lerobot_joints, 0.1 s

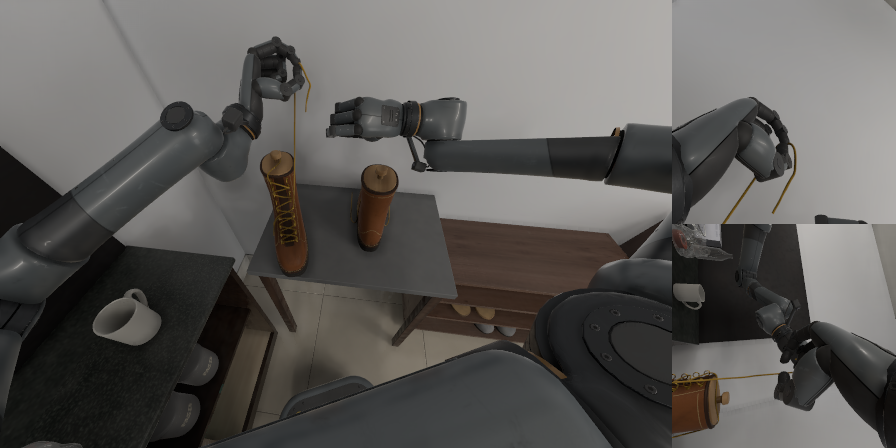R joints 76 94 -91 115 30 46 8, 561 -136 396, 65 67 -37, -44 72 53, 4, tips 17 32 108, 25 61 109, 6 44 75, -13 40 67. L joints 58 47 -42 111 152 20 -21, 610 -87 505, 21 -97 7, -76 -21 -61, 0, tips 17 -40 108, 24 -50 109, 6 -44 65, -13 -42 58. Torso joints 633. Base. Camera 125 -20 629, 62 -17 -76, -27 -96 0
{"right_j1.pos": 76.4, "right_j2.pos": 94.3, "right_j3.pos": -90.6, "right_j4.pos": 114.6, "right_j5.pos": 30.4, "right_j6.pos": 46.3, "right_j7.pos": 8.3, "right_grip.pos": 4, "right_thumb_x.pos": 17.2, "right_thumb_y.pos": 31.9, "right_thumb_z.pos": 107.7, "right_index_x.pos": 25.2, "right_index_y.pos": 60.7, "right_index_z.pos": 108.7, "right_middle_x.pos": 5.6, "right_middle_y.pos": 43.8, "right_middle_z.pos": 75.1, "right_ring_x.pos": -13.1, "right_ring_y.pos": 40.3, "right_ring_z.pos": 66.9, "left_j1.pos": 58.1, "left_j2.pos": 46.8, "left_j3.pos": -41.7, "left_j4.pos": 110.8, "left_j5.pos": 152.2, "left_j6.pos": 19.7, "left_j7.pos": -20.9, "left_grip.pos": 0, "left_thumb_x.pos": 17.4, "left_thumb_y.pos": -39.6, "left_thumb_z.pos": 107.8, "left_index_x.pos": 24.2, "left_index_y.pos": -50.3, "left_index_z.pos": 108.6, "left_middle_x.pos": 5.6, "left_middle_y.pos": -44.0, "left_middle_z.pos": 65.1, "left_ring_x.pos": -13.5, "left_ring_y.pos": -42.3, "left_ring_z.pos": 57.9, "t1.pos": 633.2, "forward.pos": 0.0, "left.pos": 0.0, "turn_left.pos": 0.0}

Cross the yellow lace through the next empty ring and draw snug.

{"right_j1.pos": 76.7, "right_j2.pos": 94.2, "right_j3.pos": -90.7, "right_j4.pos": 114.3, "right_j5.pos": 29.9, "right_j6.pos": 46.7, "right_j7.pos": 8.8, "right_grip.pos": 4, "right_thumb_x.pos": 17.4, "right_thumb_y.pos": 31.7, "right_thumb_z.pos": 107.7, "right_index_x.pos": 25.0, "right_index_y.pos": 60.6, "right_index_z.pos": 108.8, "right_middle_x.pos": 5.6, "right_middle_y.pos": 43.8, "right_middle_z.pos": 75.2, "right_ring_x.pos": -13.4, "right_ring_y.pos": 40.2, "right_ring_z.pos": 66.4, "left_j1.pos": 69.4, "left_j2.pos": 52.0, "left_j3.pos": -47.5, "left_j4.pos": 108.8, "left_j5.pos": 146.4, "left_j6.pos": 14.9, "left_j7.pos": -10.2, "left_grip.pos": 0, "left_thumb_x.pos": 18.2, "left_thumb_y.pos": -43.9, "left_thumb_z.pos": 105.0, "left_index_x.pos": 24.3, "left_index_y.pos": -46.0, "left_index_z.pos": 105.9, "left_middle_x.pos": 5.6, "left_middle_y.pos": -44.0, "left_middle_z.pos": 65.0, "left_ring_x.pos": -13.3, "left_ring_y.pos": -41.6, "left_ring_z.pos": 57.9, "t1.pos": 631.7, "forward.pos": 0.0, "left.pos": 0.0, "turn_left.pos": 0.0}
